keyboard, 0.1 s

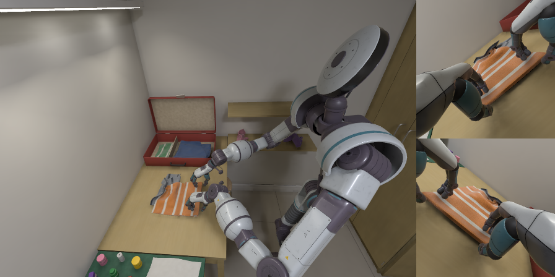R -110 1016 940, -11 99 -1, -99 -11 -10, 37, tips 22 29 153, 30 86 154, 6 87 154. L -121 1015 748, -11 99 3, 96 11 -27, 36, tips 22 -30 153, 29 -87 155, 6 -87 154. Base. Camera 1056, -3 56 83, 100 6 0

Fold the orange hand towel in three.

R> f4 L> f4
